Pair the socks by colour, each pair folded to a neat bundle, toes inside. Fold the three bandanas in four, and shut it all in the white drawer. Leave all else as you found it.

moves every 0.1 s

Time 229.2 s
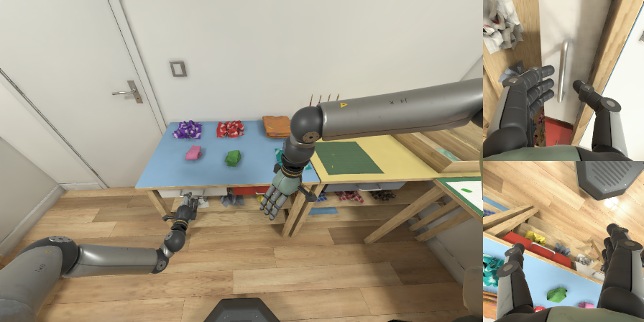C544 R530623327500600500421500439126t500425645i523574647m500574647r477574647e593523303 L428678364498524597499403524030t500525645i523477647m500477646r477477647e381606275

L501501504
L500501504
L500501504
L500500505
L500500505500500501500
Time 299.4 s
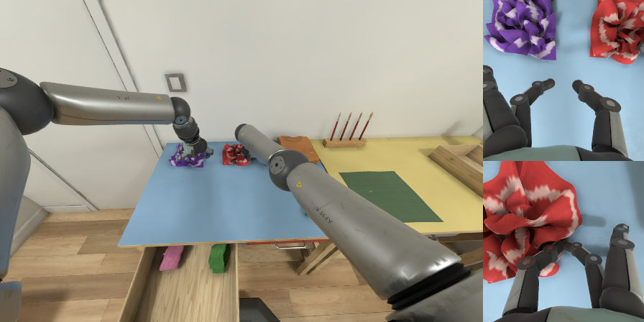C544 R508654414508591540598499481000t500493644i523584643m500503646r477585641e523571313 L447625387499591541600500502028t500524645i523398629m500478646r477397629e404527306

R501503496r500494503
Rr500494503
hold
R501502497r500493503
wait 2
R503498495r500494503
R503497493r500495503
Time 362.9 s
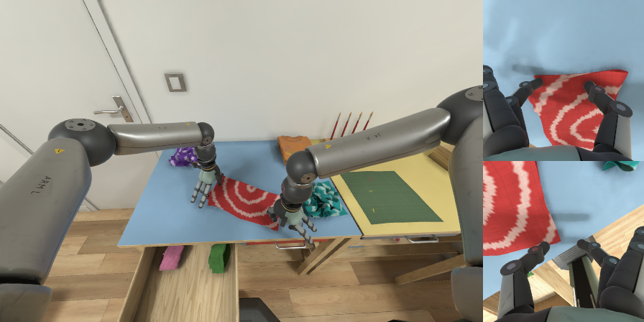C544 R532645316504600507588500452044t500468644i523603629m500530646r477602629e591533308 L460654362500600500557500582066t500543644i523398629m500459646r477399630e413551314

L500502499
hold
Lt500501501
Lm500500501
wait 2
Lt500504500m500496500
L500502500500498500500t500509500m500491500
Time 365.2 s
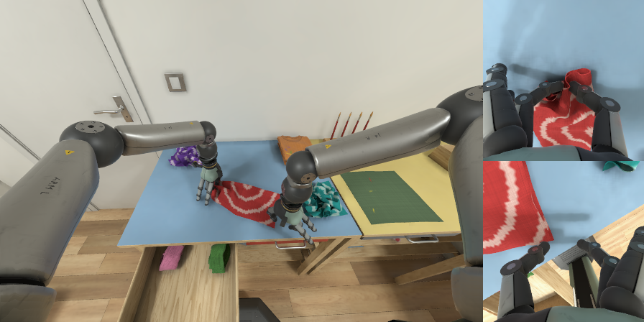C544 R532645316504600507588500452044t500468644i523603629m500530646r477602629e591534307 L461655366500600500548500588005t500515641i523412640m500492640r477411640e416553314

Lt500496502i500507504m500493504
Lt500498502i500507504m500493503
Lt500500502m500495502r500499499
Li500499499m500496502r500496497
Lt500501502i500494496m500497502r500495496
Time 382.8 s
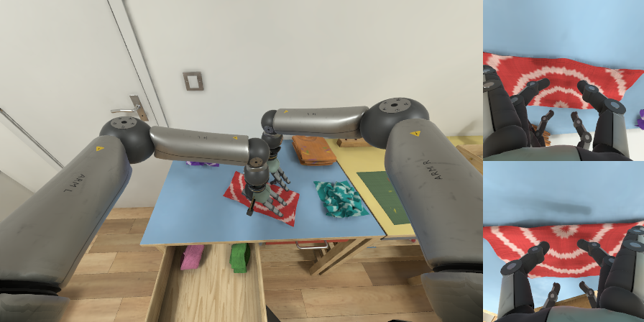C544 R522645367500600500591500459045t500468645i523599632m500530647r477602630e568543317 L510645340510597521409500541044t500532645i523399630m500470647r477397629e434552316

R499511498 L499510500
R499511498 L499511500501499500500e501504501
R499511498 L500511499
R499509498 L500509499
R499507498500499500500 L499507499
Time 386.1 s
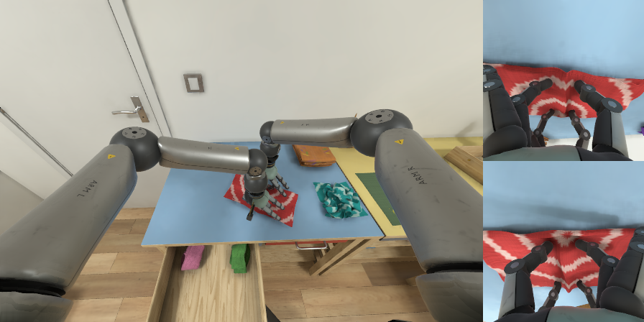C544 R521655367500600500591500460035t500474645i523602629m500527646r477602630e566549319 L510655342509597523408499540033t500526645i523399631m500475646r477397629e436558317

Rt500505500m500495500 Lt500495500m500504501
Rt500505500 Lt500495500m500504500
Rt500505500m500496500 L499502499t500495500m500505500
Rt500505500m500496500 Lt500495500m500505500
Rt500505500 Lt500495500m500505500
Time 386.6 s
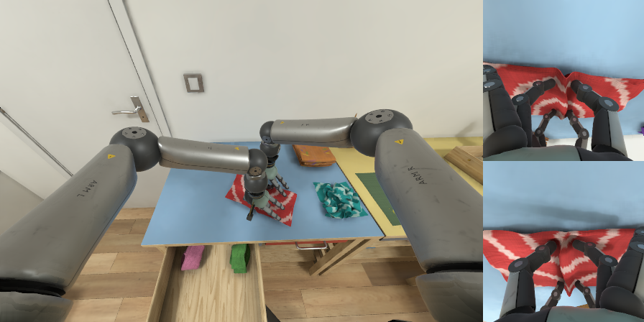C544 R521655367500600500592500460024t500480645i523603629m500522646r477602630e566549318 L510655342509597523408500540022t500520645i523399631m500480646r477397629e436558317

Rt500505500m500496500 Lt500495500m500505500
Rt500504500 Lt500495500m500505500
Rt500504500m500497500 Lt500495500m500504500
Rt500504500m500497501 Lt500495500m500505500
Rt500504500m500497501 Lt500495500m500505500
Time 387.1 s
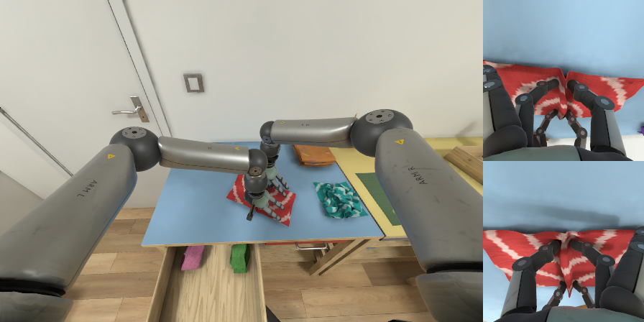C544 R521655367500600500592500460015t500486645i523603629m500518646r477602630e566549318 L510655342509597523408500540011t500514645i523399631m500486647r477397629e436558317

Rt500504500m500496500 Lt500495500m500505500
R500503499t500504500m500496500 L500503499t500495500m500505500
Rt500505500m500496500 Lt500495500m500505500
Rt500505500m500496500 L499502499t500495500m500505500
R501502498t500505500m500496500 Lt500500499m500503500
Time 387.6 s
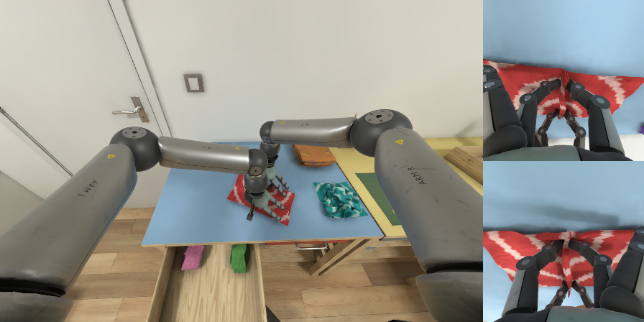C544 R521655368500600500592500460008t500490645i523603629m500515647r477602630e566549319 L510655342509597523408500540002t500510646i523399631m500490647r477397629e436558317

Rt500500499m500495500 Lt500487494i500499499m500519491r500503502
R501503499t500499499m500495500 Lt500476487i500502502m500535478r500506505
Rt500502500m500499500 Lt500468480i500505504m500544466r500506505
R500502499t500514494i500498502m500483492r500499501 Li500507506r500506505
Rt500525487i500495504m500468481r500496503 Li500507505r500506505
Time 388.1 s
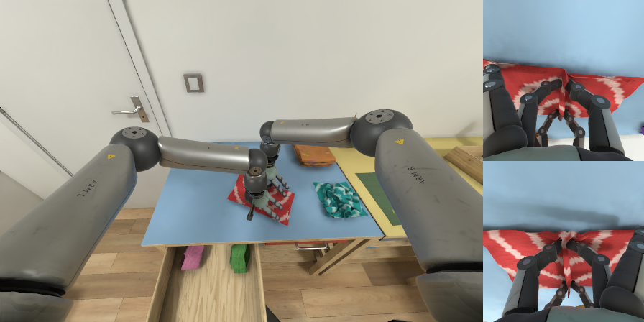C544 R521655367500600500592500460001t500492644i523602630m500511646r477601630e566549318 L510655342509597523408500540000t500509645i523405636m500491646r477405635e436558317

Rt500531480i500494505m500459470r500493506 Li500507505r500507505
Rt500529481i500494505m500460471r500494505 Li500506504r500507504
R500502498i500494505r500494505 Li500506504r500507504
Ri500494505r500494505 L499503499r500507504
Ri500493505r500495504 Lr500507504
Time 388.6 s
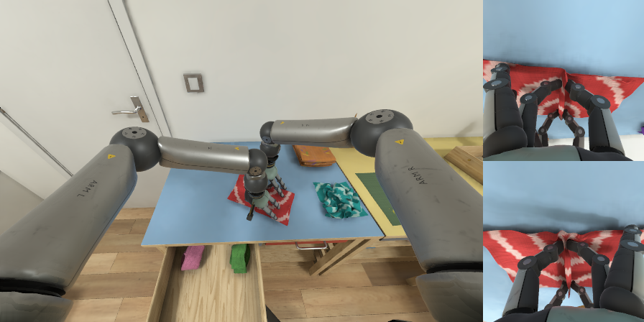C544 R521655367500600500592500460000t500493644i523593638m500511645r477592638e566549318 L510655342509597523408500540000t500509645i523413641m500491646r477415642e436558317

Ri500496503 L499502499r500507504
R500503499r500498501 Lr500506503
Ri500499501r500499501
Rt500528482m500460472 L499503499
R501502499
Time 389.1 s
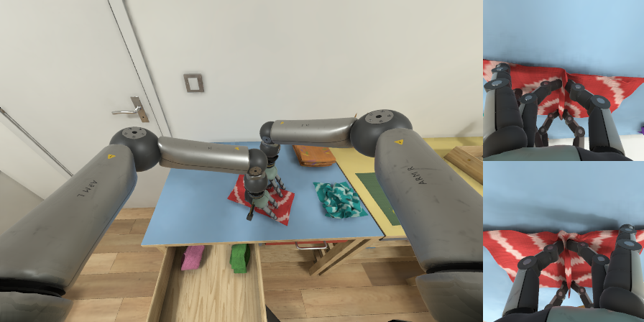C544 R521655368500600500592500460000t500493644i523589640m500511645r477588640e566549319 L510655342509597523408500540000t500509645i523414642m500491646r477422645e435558317

hold
hold
L499502499
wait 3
L499503499
hold
hold
R500498499 L499498499
R500493498 L499493499
R500485499500499500500 L499485499500499499500
R500479499500498500500 L500479498500498499500
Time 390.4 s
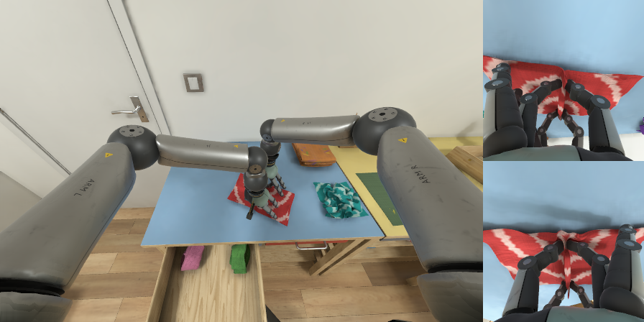C544 R521652367500600500592500460000t500493644i523589640m500511645r477589640e567547317 L509652341510597522408500539000t500509645i523414642m500491646r477422645e434556316

R500476498500498500500 L500477498500498500500
R500477498500498499500 L499478498
R500479499500498499500 L499478499500498500500
R499479499 L499479499e502481499
R499478499500499500500 L499479499e503474498
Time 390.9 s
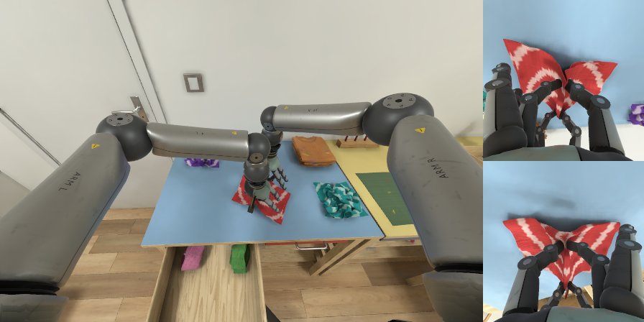C544 R521641367501600500593499463000t500493644i523589640m500511645r477589640e568540317 L510641341509597523407501536000t500509645i523414642m500491646r477422645e434548316

R500478498 L499478498e501480498
R500478498499501500500 L499478498500501500500e499486498
R500478498499503500500 L499479499500502500500e499482497
R500478497499503500500 L498479498499503500500e499475495
R501478496499503501500e500486496 L498478497500503500500
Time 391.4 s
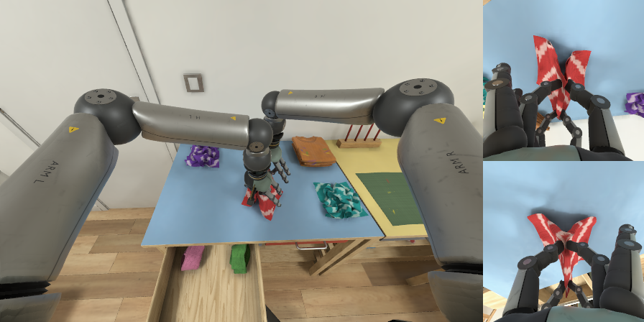C544 R521628366500600499592499461000t500493644i523589640m500511645r477589640e569533315 L509628341510597522408501539000t500509645i523414642m500491646r477422645e433536314

R501478496499503501500e498482495 L497478497500503500500
R502478496499503500500e498484496 L497479497500503500500e497482494
R501478495499503500500e499488496 L497478497500503500500e499476493
R501479495499503500500e499487495 L498479496500503500500e498480493
R501484495e497487495 L498484497
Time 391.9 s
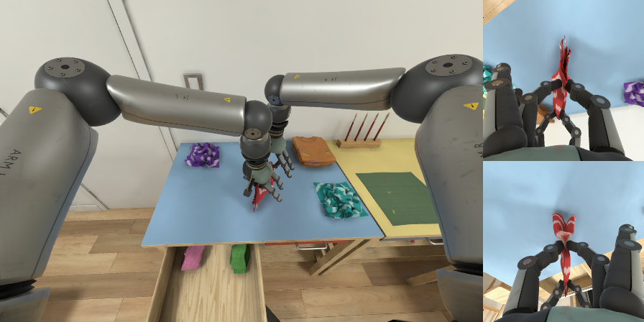C544 R522616365499600497590500456000t500493644i523589640m500511645r477589640e570524312 L508616340511597522410501544000t500509645i523414642m500491646r477422645e431525311

R501488496500502500500e497490497 L498488498500502500500
R500493498 L498493498
L499497499
hold
hold
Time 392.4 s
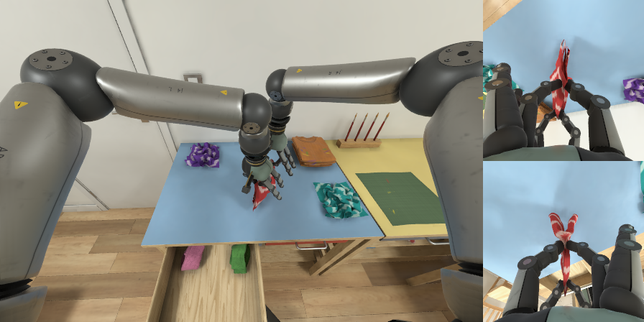C544 R522614364499600497589500454000t500493644i523589640m500511645r477589640e570521310 L508613340512597521411501546000t500509645i523414642m500491646r477422645e430523310

hold
hold
hold
hold
hold
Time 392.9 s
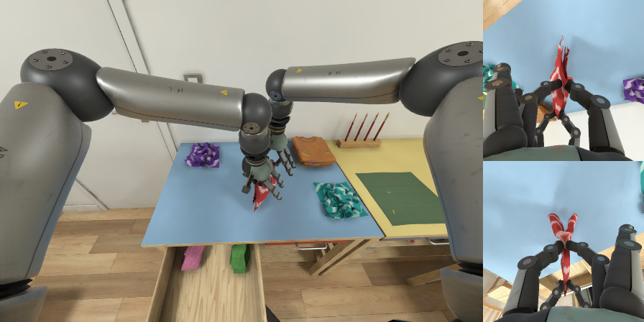C544 R522614364499600497589500454000t500493644i523589640m500511645r477589640e570521310 L508613340512597521411501546000t500509645i523414642m500491646r477422645e430523310

hold
hold
hold
hold
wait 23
R499498495500503500500 L496498497500503500500
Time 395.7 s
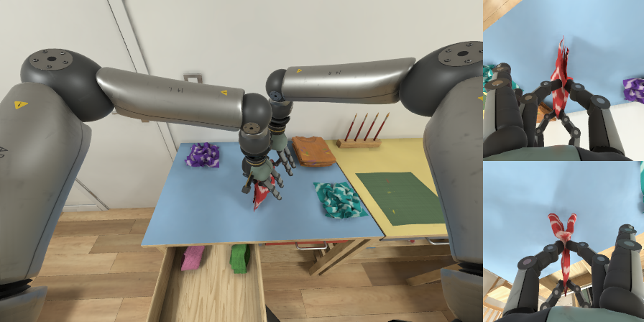C544 R522614364499600497589500454000t500493644i523589640m500511645r477589640e570521310 L508613340512597521411501546000t500509645i523414642m500491646r477422645e430523310

R498497491499506500500 L492497494500506501500
R496495486499509501500 L488496491500509501500
R495494482499512501500e508496496 L485495489499512500500
R496494481499513501500e507492494 L484495489499513500500
R494494480499513501500e508495495 L483495489499513501500
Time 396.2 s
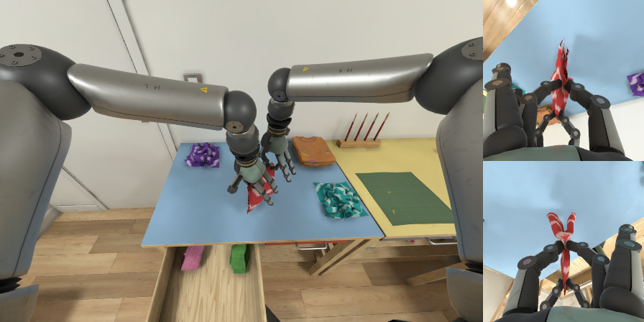C544 R521611357497600496579500439000t500493644i523589640m500511645r477589640e574519308 L502611335515597518421500561000t500509645i523414642m500491646r477422645e422521309

R495495480499513501500e510500497 L484495489499513501500
R495496480498513502500e510502498 L485496489499513501500
R495497480498513502500 L486497489499513501500
R495497480499513501500 L486497489499513501500
R495497479499513501500 L486497489499513501500
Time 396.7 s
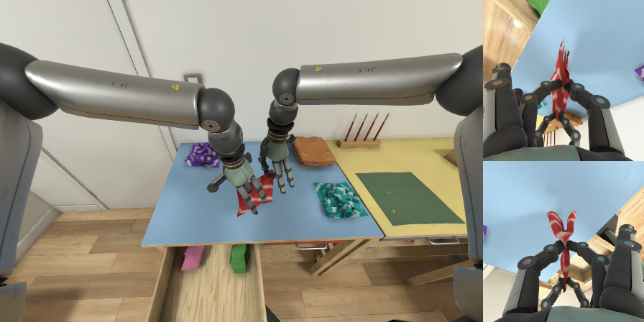C544 R518610346493600495561500421000t500493644i523589640m500511645r477589640e581519306 L494610330517598513439500579000t500509645i523414642m500491646r477422645e412520306

R494498479498513501500 L487498489499513501500
R494499480497512501500e504498497 L487499489498512501500
R494499480497512501500e501493496 L488499490497512500500
R494499479497512500500e503496497 L488499490497513500500
R494499479496512500500 L488500490497513500500
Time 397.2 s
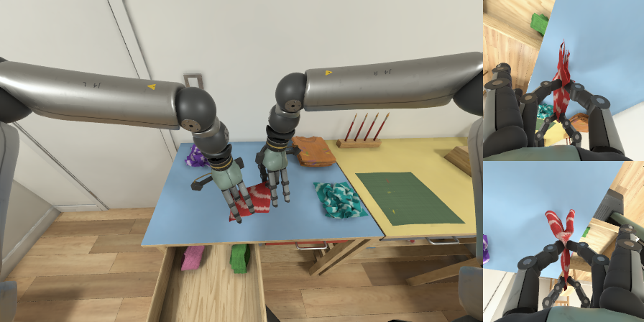C544 R514609335490599493541497409000t500493644i523589640m500511645r477589640e584518304 L487609324518598505460503592000t500509645i523414642m500491646r477422645e404520303

R494499478496512500500 L488500490496513501500
R494500478496512500500 L489499490496512501500
R494500478496512501500 L489499490496512500500
R493499478496512501500 L489499489496512500500
R493499477496512500500 L489500489496513501500e496497497
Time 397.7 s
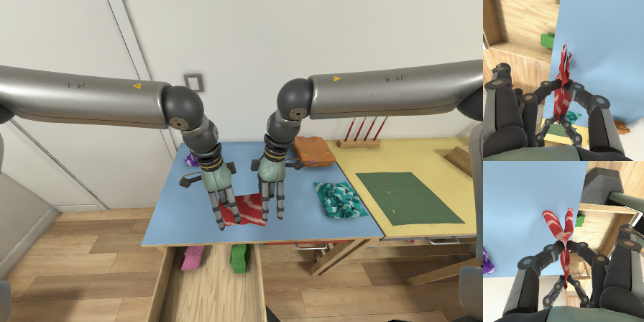C544 R510609323487598488518491402000t500493644i523589640m500511645r477589640e587520304 L481609319518598493483510598000t500509645i523414642m500491646r477422645e399520301

R493500477496512500500 L490500490497513501500
R495500481497510500500 L493499492497510500500
R496499487498506500500 L495499494498507500500
R498499492499503500500
hold
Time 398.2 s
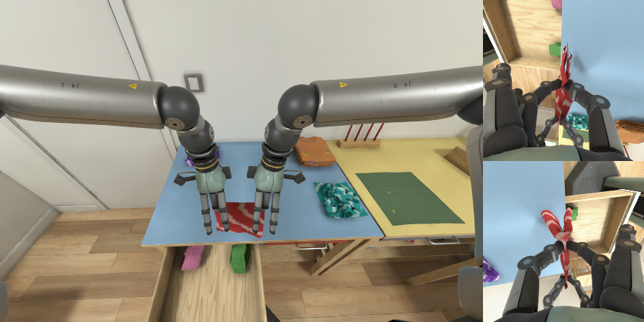C544 R507609315485598486503486401000t500493644i523589640m500511645r477589640e588522305 L478609316516598487499514599000t500509645i523414642m500491646r477422645e398519300

hold
hold
hold
hold
hold
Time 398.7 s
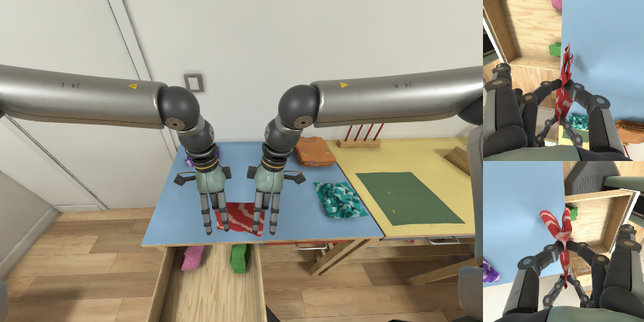C544 R507609315485598486503486401000t500493644i523589640m500511645r477589640e588522305 L478609316516598486499514599000t500509645i523414642m500491646r477422645e398519300

B496503500
B487508500
L498499498500500500500 B477513500
B468518500
B460523500
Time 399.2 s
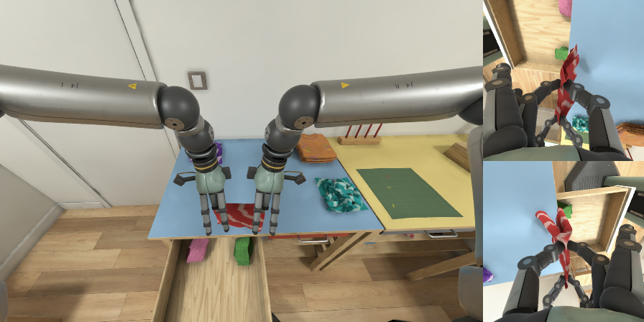C544 R507609314485598486503486401000t500493644i523589640m500511645r477589640e588522303 L477609315516598486499515599000t500509645i523414642m500491646r477422645e397519299

B453528499
B449530499
B446532500
R500500500 B444532500
B444532499
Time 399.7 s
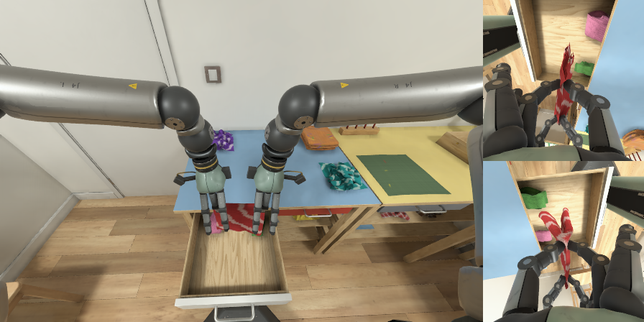C544 R507609315485598486503486401000t500493644i523589640m500511645r477589640e589522305 L478609315516598486499514599000t500509645i523414642m500491646r477422645e398519300

B446531500
B451529500
B457526500
B464521499
L501500501 B472516500
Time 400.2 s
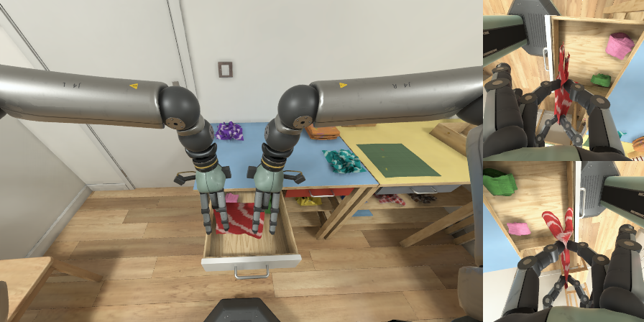C543 R508609316485598486503486401000t500493644i523589640m500511645r477589640e589522306 L478609316516598486499514599000t500509645i523414642m500491646r477422645e399520301

B483510500
B492504500
hold
hold
hold
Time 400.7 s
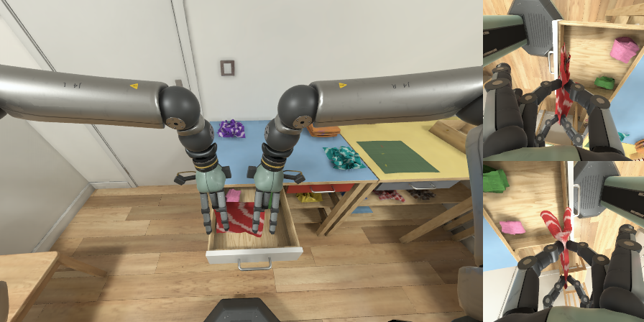C544 R507609315485598486503486401000t500493644i523589640m500511645r477589640e588522305 L478609316516598486499514599000t500509645i523414642m500491646r477422645e398519300

hold
hold
hold
hold
hold
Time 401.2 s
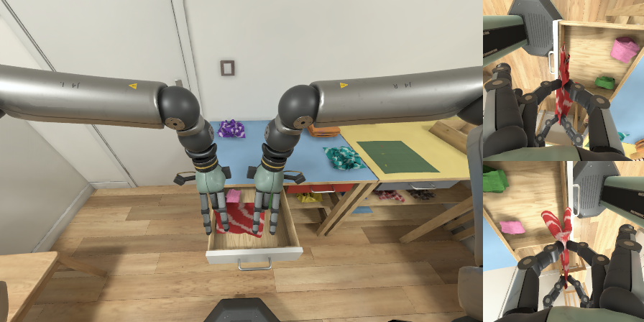C544 R507609315485598486503486401000t500493644i523589640m500511645r477589640e588522305 L478609316516598486499514599000t500509645i523414642m500491646r477422645e398519300

R500499499500500500500
L500499498500500500500
hold
hold
hold
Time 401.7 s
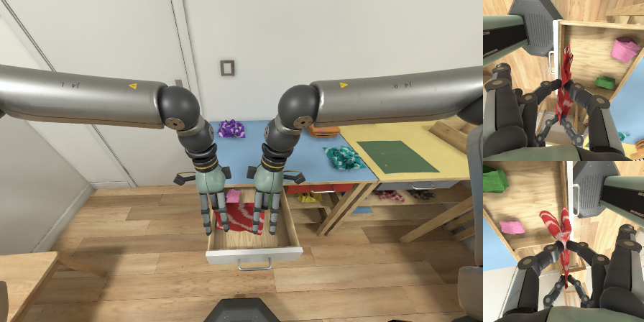C544 R507609315485598486503486401000t500493644i523589640m500511645r477589640e588522305 L478609315516598486499514599000t500509645i523414642m500491646r477422645e398519300

R500504499499500500500 L500504500499500500500
R500510499497500500500 L500510499497500500500
R500516499495499500500 L499516498495500500500
R500520498493499500500 L499519499493501500500
R499521498493500500500 L499520499493501500500
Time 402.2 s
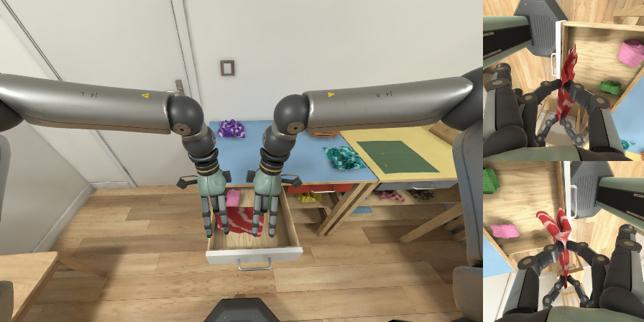C544 R507616314485596478504479402000t500493644i523589640m500511645r477589640e587527308 L478616315516596478500522598000t500509645i523414642m500491646r477422645e400524303

R499521498493500500500 L499520498493500500500
R500521497493499500500 L500521497493500499500
R500520498494499500500 L500521497493501499500
R499521498493500500500 L499521498493501500500
R499521498493500500500 L500520499494500500500
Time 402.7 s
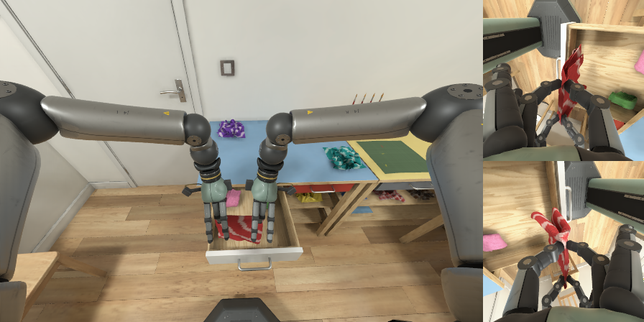C544 R507628314485593465505466406000t500494644i523589640m500511645r477589640e583535312 L477628314516592465501535594000t500509645i523414642m500491646r477422645e403533307

R499522498493499500500 L500521498494500500500
R500521498493499500500 L500521497493500500500e510513507
R499521498494500500500e488512506 L499521498493501499500
R499520498494500500500 L500520498494501499500
R500516499495500500500 L500516498495500500500
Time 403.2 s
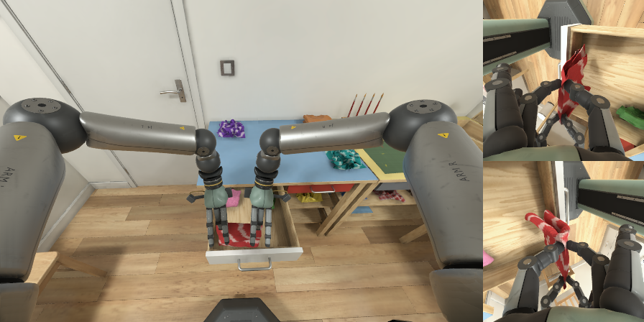C544 R506640313486587453505453412000t500494644i523589640m500511645r477589640e577543315 L477640313516587454502547588000t500509645i523414642m500491646r477422645e408541311

R500512499496500500500 L499511498496500500500
L500506499
R500501498
hold
hold
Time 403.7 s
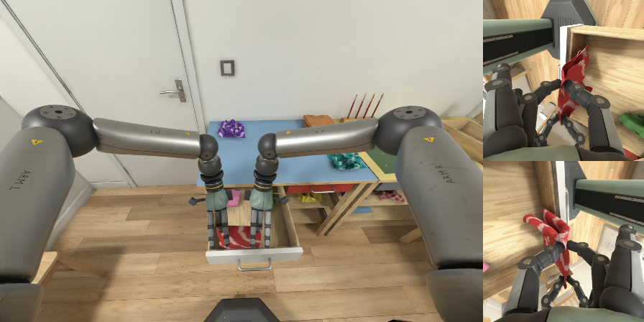C544 R506643312486585450506450413000t500494644i523589640m500511645r477589640e576546316 L477644313516585450502550587000t500509645i523414642m500491646r477422645e409544312

hold
hold
hold
hold
hold
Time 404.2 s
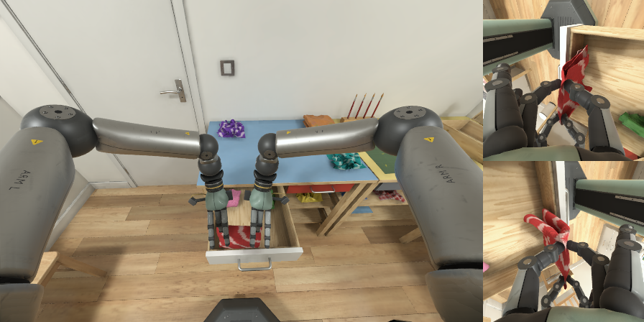C544 R506643312486586450506450413000t500494644i523589640m500511645r477589640e576546316 L477643313516585451502550587000t500509645i523414642m500491646r477422645e409544312

hold
hold
hold
hold
hold
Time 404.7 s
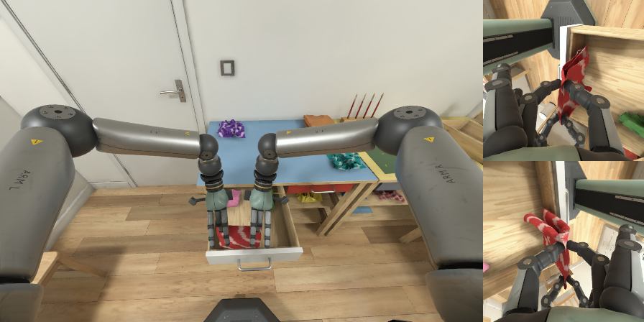C544 R506643313486586450506450413000t500494644i523589640m500511645r477589640e576546316 L477643313516585451502550587000t500509645i523414642m500491646r477422645e409544312

hold
hold
hold
hold
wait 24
R500503496 L500503496
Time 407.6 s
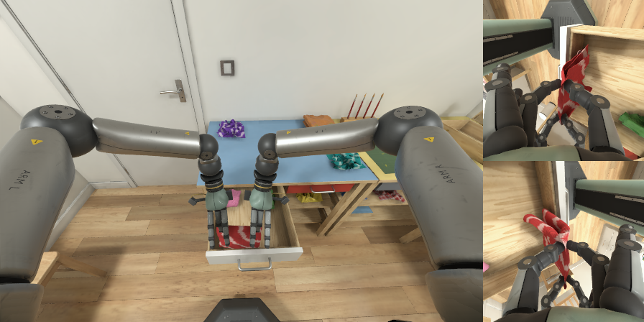C544 R506644312486586450506450413000t500494644i523589640m500511645r477589640e576546316 L477644313516585451502550587000t500509645i523414642m500491646r477422645e409544312

R500507494 L500507493
R500511493 L500511493
R500513493499499500500 L500513494
R500513495 L500513495
R500511499 L499511498
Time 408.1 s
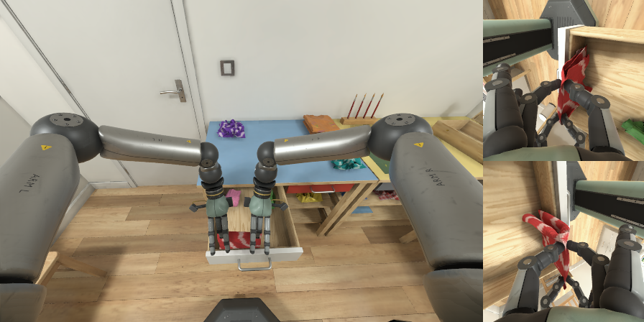C544 R506650310487585449506449414000t500494644i523589640m500511645r477589640e575550316 L477650310516585451502550587000t500509645i523414642m500491646r477422645e409548312

R500508504 L499509504
R499507509 L500507509
R499506514 L500506513
R500506516 L500506516
R500506515501500500500 L500506516
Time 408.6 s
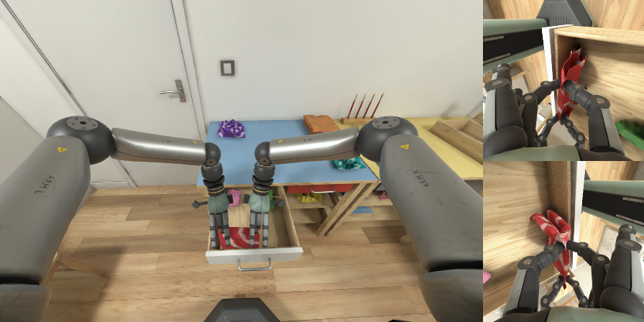C544 R506654317487585449506450414000t500494644i523589640m500511645r477589640e571552317 L477655317516585451502550587000t500509645i523414642m500491646r477422645e413550314

R500507513502501500500 L500506513501500500500
R499507512 L500507512502500500500
R500507512502500500500 L500507512502500500500
R500507512502500500500 L499507512502500500500
R499507512502500500500 L499507512502500500500
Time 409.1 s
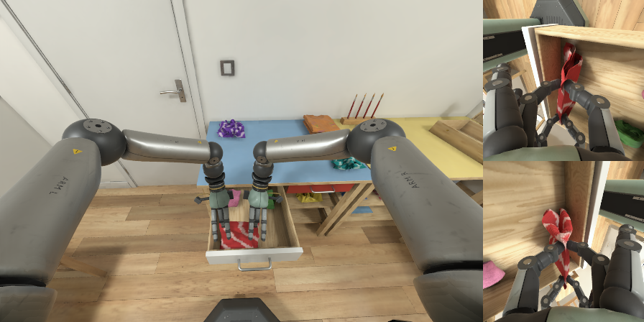C544 R506658323486586452506452412000t500494644i523589640m500511645r477589640e567554318 L476658324516587453502548588000t500509645i523414642m500491646r477422645e418552315

R499507512502500500500 L500507512502500500500
R500507512502500500500 L500507512502500500500
R500506509502500500500 L500506509
R500504506 L500504506
R500501503 L500502503501500500500
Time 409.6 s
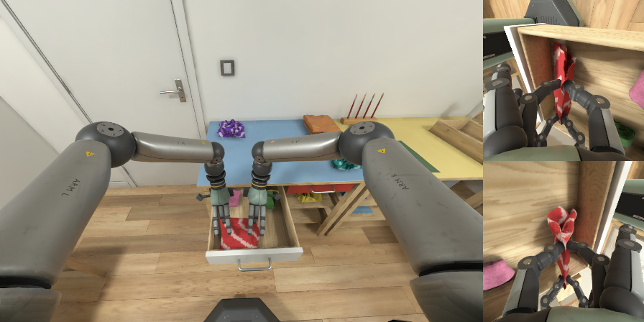C544 R506662330486588454506454411000t500494644i523589640m500511645r477589640e563556319 L476662330516588455502546589000t500509645i523414642m500491646r477422645e422554315

L500500500
hold
hold
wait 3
R501500498
hold
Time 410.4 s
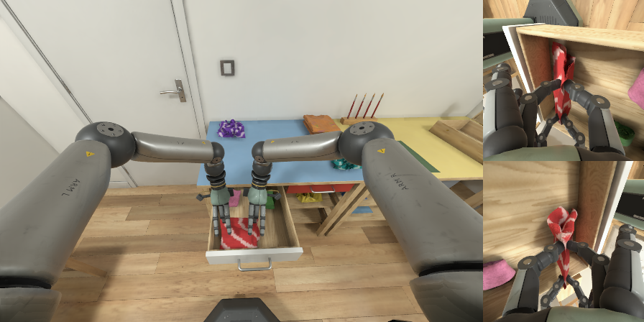C544 R506662330486588454506455411000t500494644i523589640m500511645r477589640e563556319 L476662330516588455502545589000t500509645i523414642m500491646r477422645e422554315

hold
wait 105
R500501501501501500500 L500501501501500500500
R500502504502501500500 L500503504502499500500
R500504507503500500500 L500505506503499500500
R500506508504500500500 L499506508504500500500
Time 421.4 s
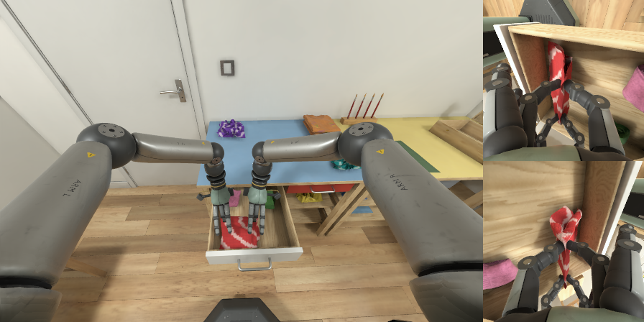C544 R506664332486589457506457410000t500494644i523589640m500511645r477589640e563556319 L476664333516589458501542591000t500508645i523414642m500491647r477422645e422555315

R500507509504500500500 L499506509504500500500
R500507509505501500500 L500507509504499500500
R500507508505501500500 L500507508504500500500
R500507509505501500500 L500507508505500500500
R499507509505500500500 L500507508505499500500
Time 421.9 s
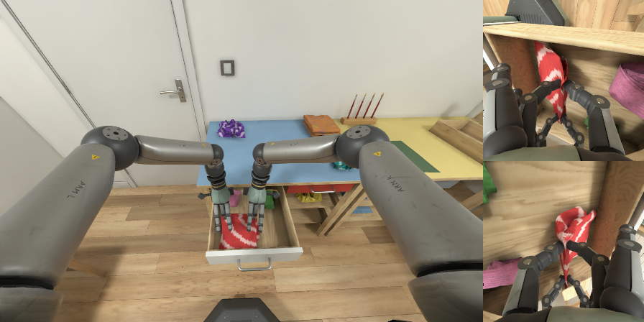C544 R506669338485593465504465406000t500494644i523589640m500511645r477589640e562558319 L476669338516592465501535594000t500508645i523414642m500491646r477422645e422557316

R500507508504500500500 L499508507505499500500
R500507508504501500500 L500508508505500500500
R500508507505501500500 L500507508504500500500
R500508507506500500500 L500508507505499500500
R500507507506500500500 L500508507506499500500
